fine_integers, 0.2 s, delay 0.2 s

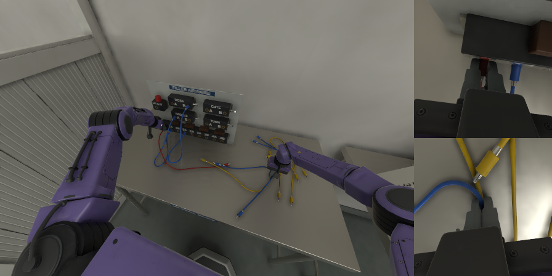R 603 -174 12, 3 0 -100, -4 -100 0, 5. L 674 540 70, 54 2 -84, 3 -100 0, 12. Base. Head 20 46. Camera 123 28 691, 66 24 -72, 34 -94 0
60306,-17419,1236,31389,-678,406,546,67435,53959,6991,-30062,-447,-8802,1237,0,0,0,3485,8012

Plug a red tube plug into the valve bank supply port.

60443,-17380,1123,31383,-677,406,18,67663,54006,6876,-30043,-436,-8861,0,-7,0,7,3462,8020
